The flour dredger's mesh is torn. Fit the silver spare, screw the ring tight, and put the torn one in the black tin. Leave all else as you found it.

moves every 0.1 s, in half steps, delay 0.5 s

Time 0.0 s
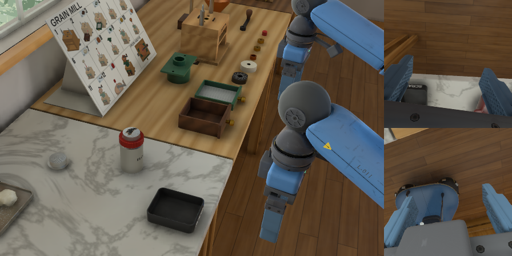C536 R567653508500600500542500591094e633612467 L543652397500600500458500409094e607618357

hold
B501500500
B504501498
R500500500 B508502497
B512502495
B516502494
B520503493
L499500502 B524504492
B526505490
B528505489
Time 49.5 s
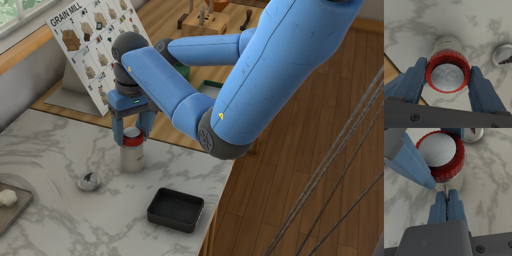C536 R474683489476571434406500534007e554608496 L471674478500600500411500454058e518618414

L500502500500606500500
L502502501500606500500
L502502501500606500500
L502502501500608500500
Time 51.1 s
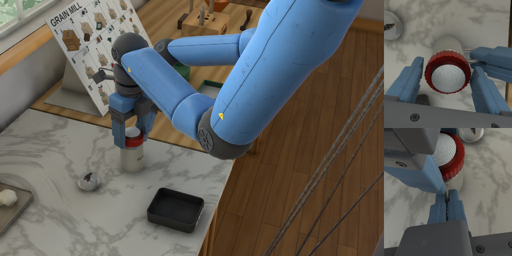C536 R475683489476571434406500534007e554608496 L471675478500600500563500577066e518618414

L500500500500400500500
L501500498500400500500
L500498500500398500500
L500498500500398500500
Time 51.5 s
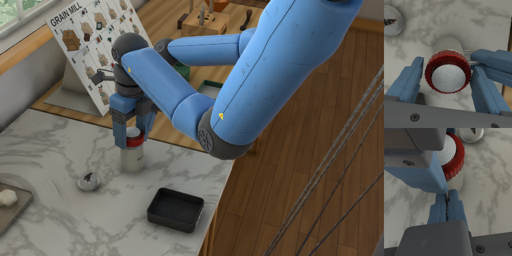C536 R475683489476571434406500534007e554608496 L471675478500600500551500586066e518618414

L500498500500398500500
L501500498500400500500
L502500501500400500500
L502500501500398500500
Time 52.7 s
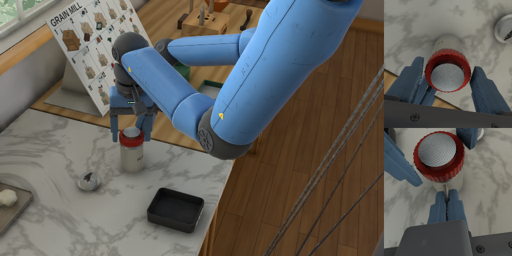C536 R475683489476571433406500534007e554608496 L471674478500600500402500478066e518618414

L500498500500406500500
L501498498500442500500
hold
L500500500
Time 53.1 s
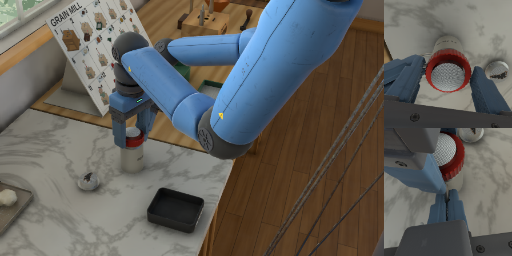C536 R475683489476571433406500534007e554608496 L471674478500600500446500416066e518618414

L500500500502500501478
hold
hold
hold
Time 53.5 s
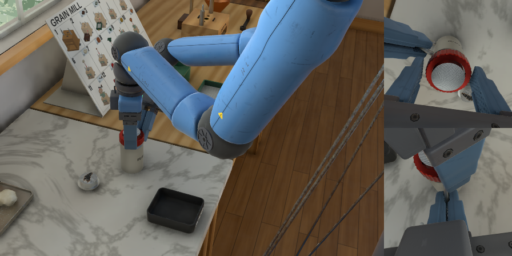C536 R475683489476571433406500534007e554608496 L471674478500600499507499400066e518618414

hold
hold
L500500500500508500500
L500500500500544500500
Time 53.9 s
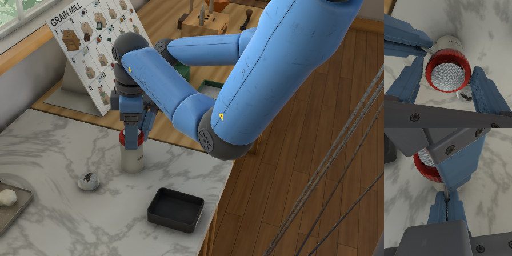C536 R475683489476571433406500534007e554608496 L471674478500600500508500400066e518618414

L500500500500582500500
L500500500500598500500
L500500500498600499500
L500500500500600500500
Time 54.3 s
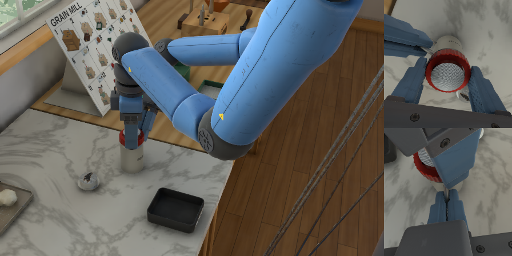C536 R475683489476571434406500534007e554608496 L471674478500600500508500400058e518618414

L500500500500602500500
L500500500500602500500
L500500500500602500500
L500500500500600500500
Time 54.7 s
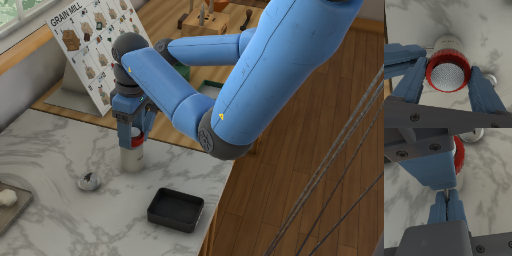C536 R475683489476571434406500534007e554608496 L471674478500600500457500410058e518618414

L500500500499600502500
L500500500499602502500
L500500500500602500500
L500500500500600500500
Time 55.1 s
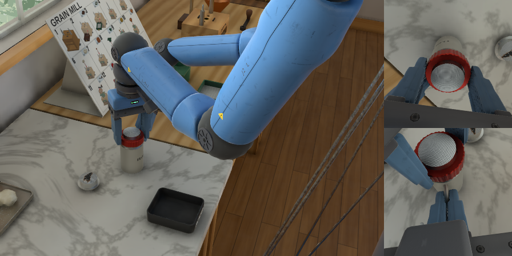C536 R474683489476571434406500534007e554608496 L471674478500600500406500466058e518618414

L500500500502602501500
L500500500502602501500
L500500500500600500500
L500500500500602500500
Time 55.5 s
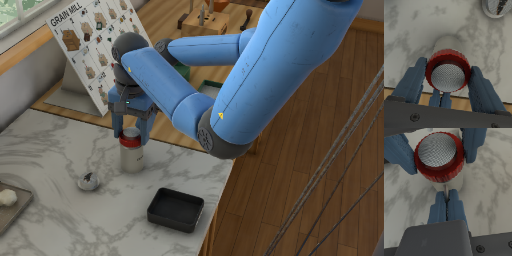C536 R474683489475571433406500534007e554608496 L471674478500600500409500542058e518618414

L500500500500602500500
L500500500500600500500
L500500500500594500500
L500500500500558500500
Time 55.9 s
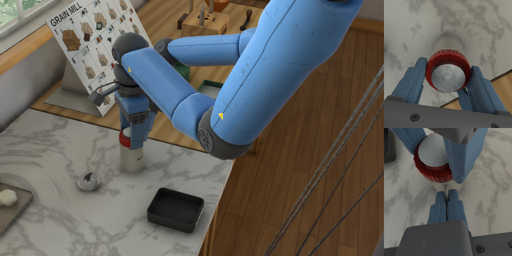C536 R474683489476571434406500534007e554608496 L471675478500600500465500594058e518618414

L500500500501520498500
hold
hold
L500500500500500500510
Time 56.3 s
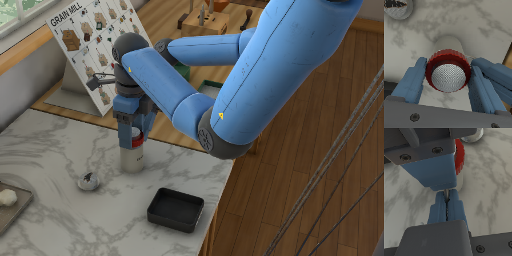C536 R474683489476571433406500534007e554608496 L471675478500600499541501591058e518618414

L500500500500500500508
hold
hold
L500500500500492500500
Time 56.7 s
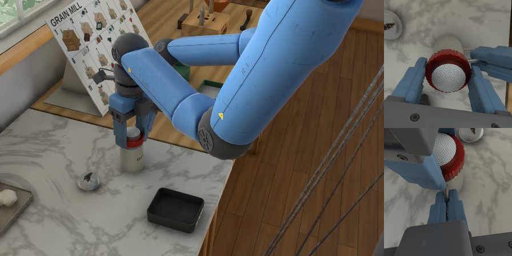C536 R474683489476571434406500534007e554608496 L471675478500600500563500577058e518618414

L500498500502456501500
L500498500502418501500
L501500498500402500500
L501500498500400500500
L502500501500400500500
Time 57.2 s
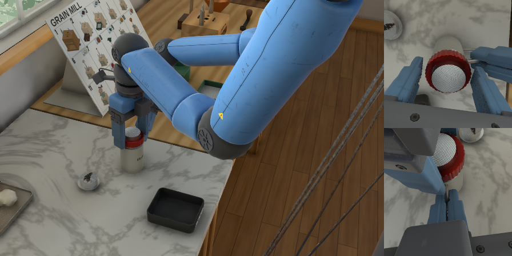C536 R474683489476571433406500534007e554608496 L471675478500600500563500578067e518618414

L502500501500398500500
L500500500500398500500
L500498500500398500500
L500498500500400500500
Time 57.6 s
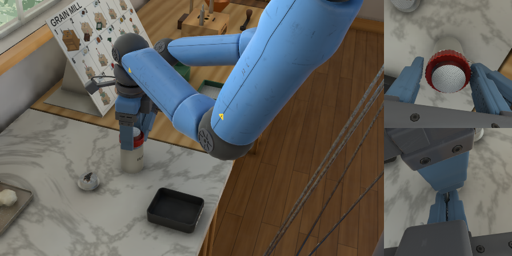C536 R475683489476571434406500534007e554608496 L471675478500600500506500600066e518618414

L500500500500400500500
L500500500500398500500
L500498500500398500500
L501498498500400500500
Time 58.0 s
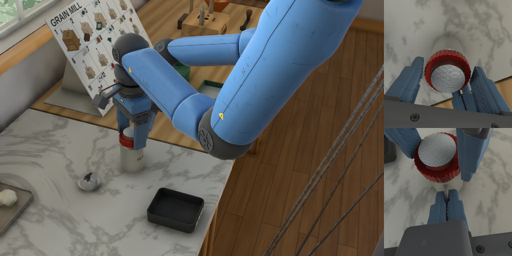C536 R475683489476571433406500534007e554608496 L471675478500600500434500575066e518618414

L501500498502400501500
L500500500502398501500
L500500500500398500500
L500500500501400498500
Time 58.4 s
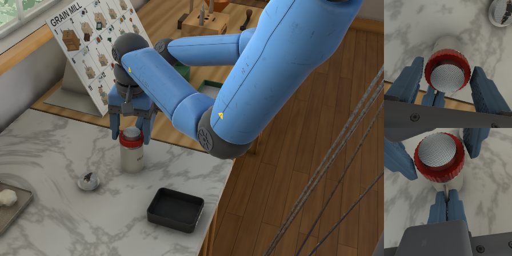C536 R475683489476571433406500534007e554608496 L471675478500600499400500507066e518618414

L500500500501400498500
L500498500500398500500
L501498498500406500500
L503500499500442500500
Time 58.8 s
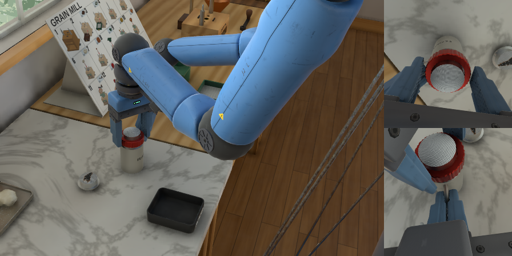C536 R475683489476571434406500534007e554608496 L471675478500600500424500435066e518618414

L500500500500480500500
hold
L500498500500500500478
hold
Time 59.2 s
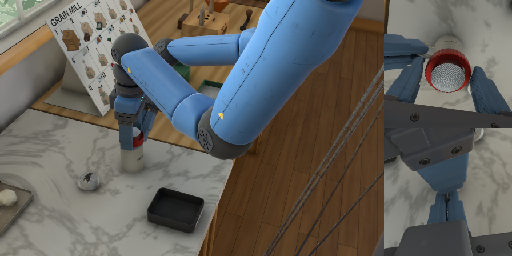C536 R475683489476571433406500534007e554608496 L471675478500600500491500400066e518618414

hold
hold
L500500500500508500500
L500500500500542500500
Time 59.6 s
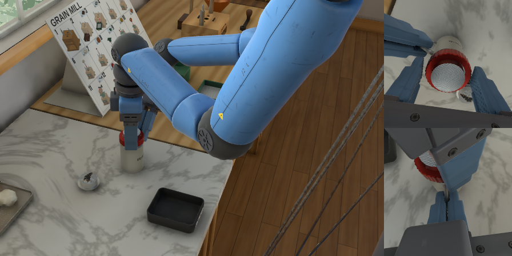C536 R475683489476571433406500534007e554608496 L471675478500600500508500400066e518618414

L500500500500578500500
L500500500500594500500
L500500500500596500500
L500500500500596500500
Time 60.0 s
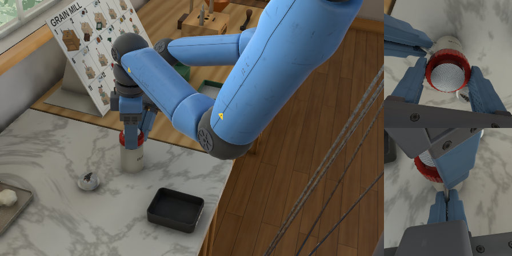C536 R475683489476571434406500534007e554608496 L471675478500600500508500400058e518618414

L500500500500596500500
L500500500500596500500
L500500500500596500500
L501500498500596500500
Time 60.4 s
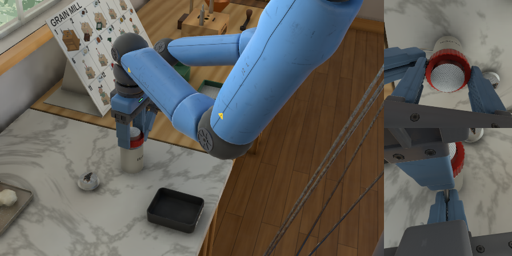C536 R475683489476571434406500534007e554608496 L471675478500600500451500413058e518618414

L501500498500598500500
L500500500500598500500
L500500500500596500500
L500500500500596500500
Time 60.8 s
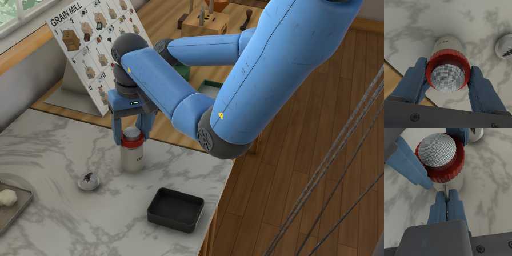C536 R474683489476571434406500534007e554608496 L471675478500600500405500469058e518618414

L500500500500594500500
L500500500500578500500
L500500500500558500500
L500500500500540500500
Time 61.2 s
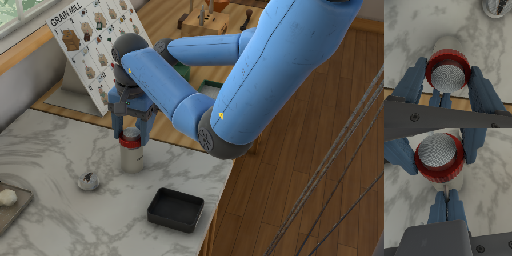C536 R474683489476571434406500534007e554608496 L471675478500600500409500541058e518618414

L500500500500526500500
L500500500500522500500
L500500500500522500500
L500500500500522500500
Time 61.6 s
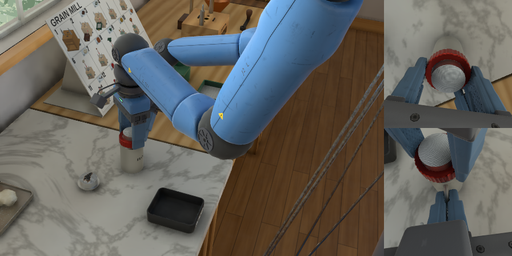C536 R474683489476571433406500534007e554608496 L471675478500600500452500588058e518618414

L500500500500524500500
L501500498500524500500
L500500500500522500500
L500500500500518500500
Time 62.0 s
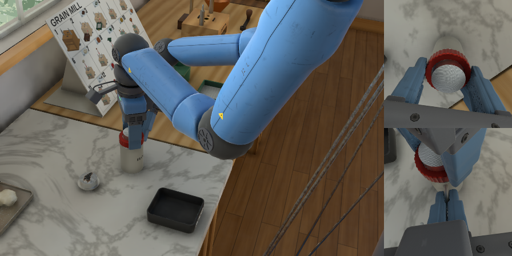C536 R474683489475571433406500535007e554608496 L471675478500600500472500596058e518618414

L500500500500512500500
L500500500500510500500
L501500498500510500500
L501500498500510500500
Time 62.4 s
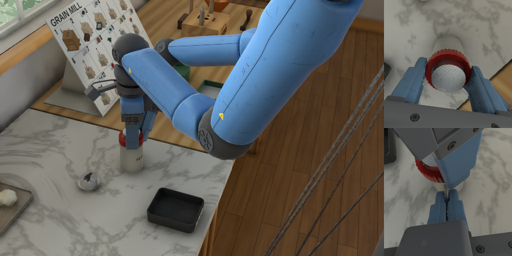C536 R475683489475570433406500535007e555608496 L471675478500600500488500599058e518618414

L501500498500512500500
R500500500500500500500 L500500500500500500500
hold
L500500500500498500500
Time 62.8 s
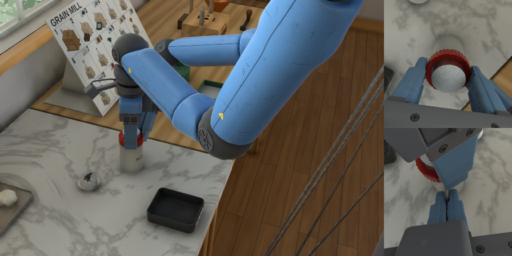C536 R475683489475570434407500536007e555608496 L471675478500600500495500600058e518618414

hold
hold
R500500500500500500530 L500500500500500500516
hold
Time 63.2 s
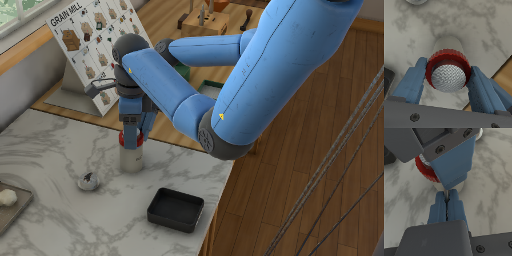C536 R475683489475570434407500536007e555608496 L471675478499600500497500600058e518618414

hold
hold
hold
hold
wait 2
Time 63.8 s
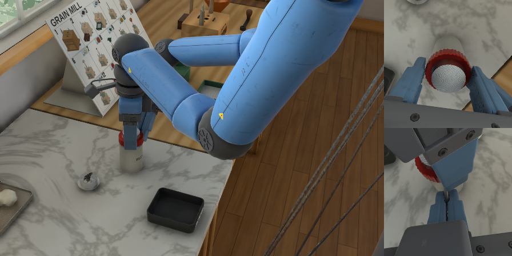C536 R474683489475570433407500536010e555608496 L471675478500600500496500600069e518618414

R504488508500500500504 L500484500
R508478520500500500512 L500466500
R513468531 L500450500
R517460536500500500517 L499444497
R519454542 L486456488
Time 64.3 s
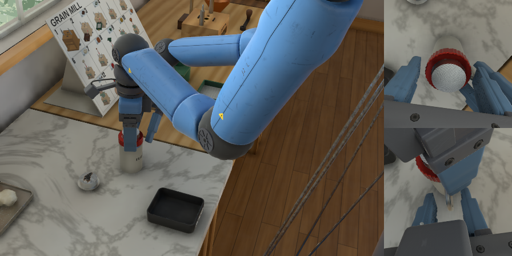C536 R474683489475570433407500536037e555608496 L471675478500600500496500600074e518618414

R519450547500500500508 L470476477
R517454543 L452496464
R513462533500500500503 L440514454
R509472526 L433532449
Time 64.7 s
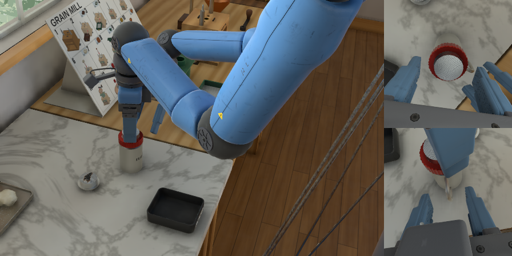C536 R476677494475570434407500536055e557610497 L470667478499600500496500600074e518618414

R508480517 L431546448
R503490509 L443560456
L459568467
L478560483
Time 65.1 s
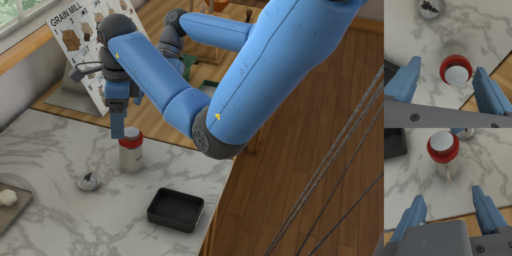C536 R480667504474571434407500536070e561611499 L463663472500600500496500600074e515618413

L490542493
L498522499
hold
R501498498
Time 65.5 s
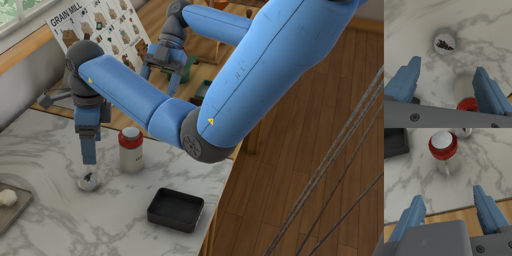C536 R481663507474571434407500536070e562611501 L449674461500600500496500600074e511617410

hold
L501502498500500500483
L501516498
L502532501500500500480
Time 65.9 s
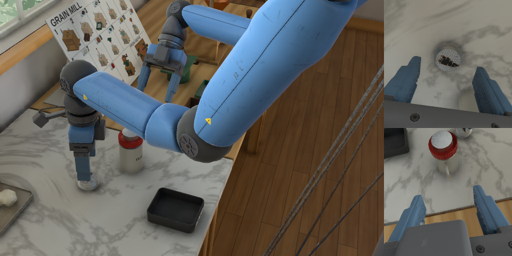C536 R481664507475570434407500536070e562611501 L447682460500600500496500600074e509617410

L502538501
L500536500
L500528500
L500520500
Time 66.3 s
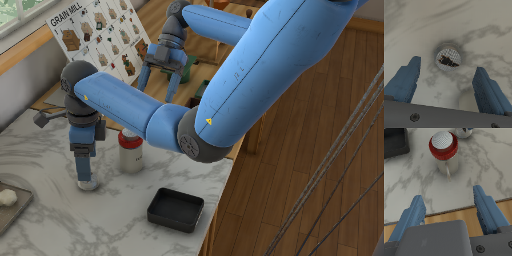C536 R482663507475570434407500536070e562611501 L447683460500600500496500600074e509617410

L500512500
hold
hold
L501498498500500500481
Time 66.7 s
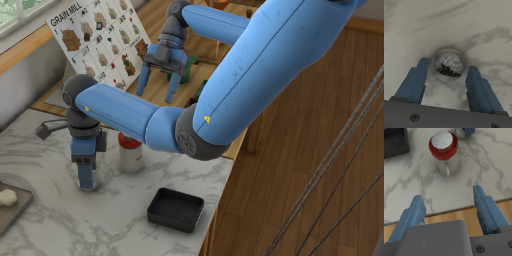C536 R481663507475570434407500536070e562611501 L447691460500600500496500600054e508616410

hold
hold
hold
hold
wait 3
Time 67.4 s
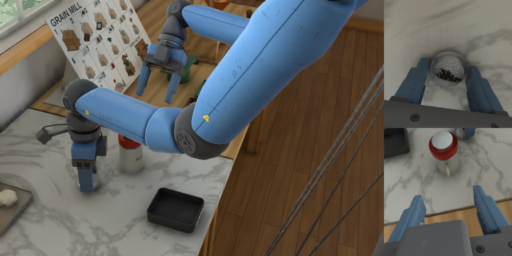C536 R482663507475570434407500536070e562611501 L447693460500600500496500600054e508616411

hold
L500500500500500500494
hold
hold
hold
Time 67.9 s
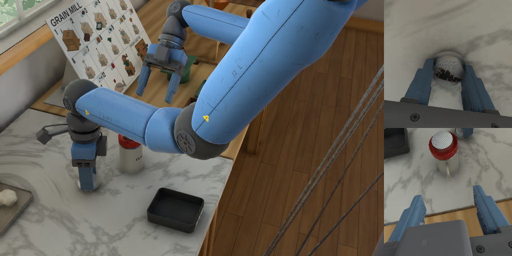C536 R482663507475570434407500536070e562611501 L447693460500600500496500600039e508616411

hold
L499500502
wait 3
L500484500
L501464498
L512442494
L528432488
L560450476
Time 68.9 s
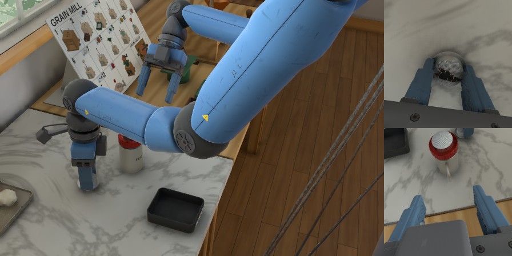C536 R482663507475570434407500536070e562611501 L447693460500600500496500600039e508616411

L588474463
L602490458
L604498458
L604502458
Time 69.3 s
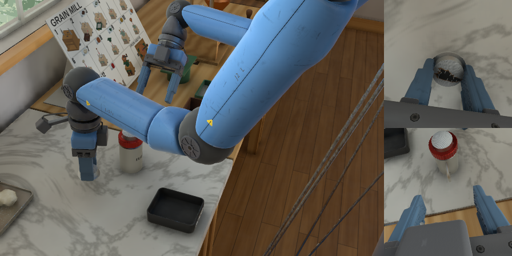C536 R481663507475570434407500536070e562611501 L449684459499600500496500600039e510617409

L602502458
L599502459
L590502460
L569502470
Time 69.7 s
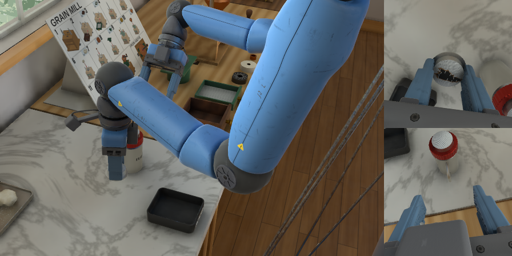C536 R482663507475570434407500536070e562611501 L468678452499600500496500600039e524623399

L547500481
L523500491
hold
hold
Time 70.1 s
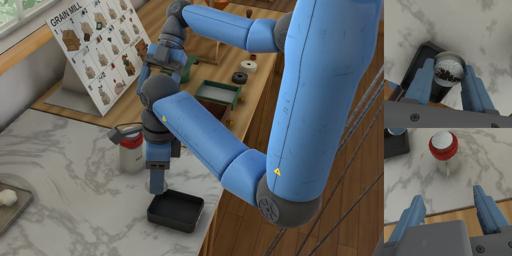C536 R482663507475570434407500536070e562611501 L490679443499600500496500600039e540625383

L500500500
L501502498
L501514498
L502530497
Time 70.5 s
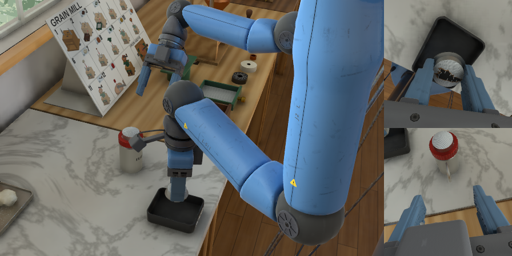C536 R482663507475570434407500536070e562611501 L499679439500600500496500600039e546624375

L502542497
L501544498
L500534500
L500524500
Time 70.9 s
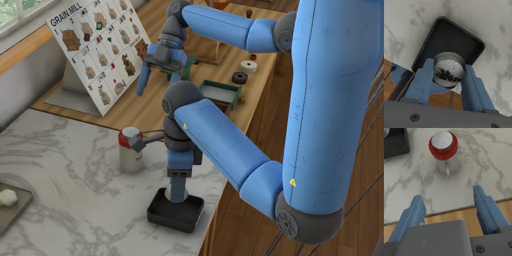C536 R482663507475570434407500536070e562611501 L499680439500600500496500600039e546624375

L500518500
L500514500500500500510
L500508500
hold
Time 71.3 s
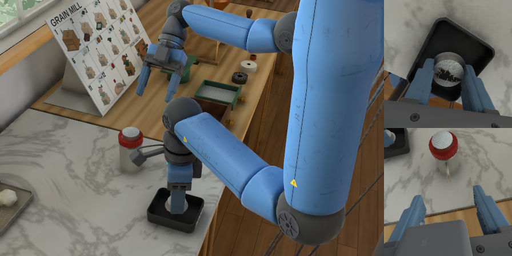C536 R481663507475570434407500536070e562611501 L499688439500600500496500600039e547624374

hold
hold
hold
hold
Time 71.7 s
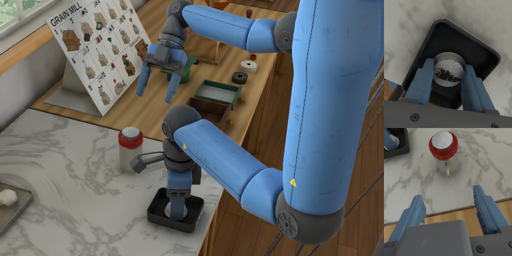C536 R482663507475570434407500536070e562611501 L499692439500600500496500600039e547624375

hold
L502480501
L500458500500500500503
L500438500
L500426500500500500518
L500418500
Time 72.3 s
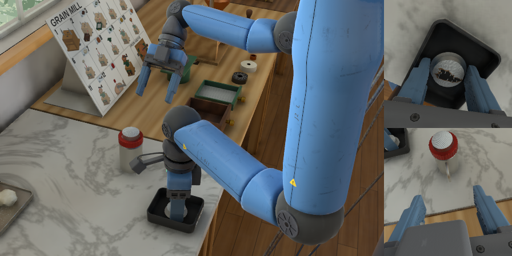C536 R482663507475570434407500536070e562611501 L499693439500600500496500600049e546624375

L500416500500500500534
L500418500
L500426500500500500513
L500452500
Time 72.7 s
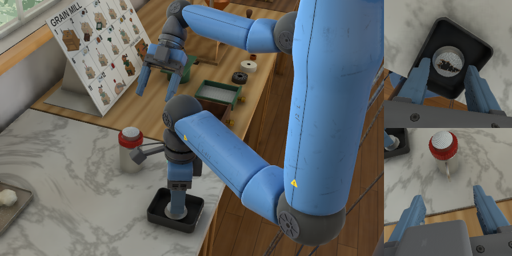C536 R481663507475570434407500536070e562611501 L499684439500600500496500600049e547624374

L500478500
hold
hold
hold
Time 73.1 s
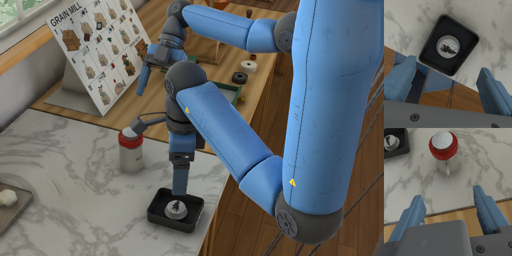C536 R482663507475570434407500536070e562611501 L499666439499600500496500600086e546624375

hold
hold
hold
hold
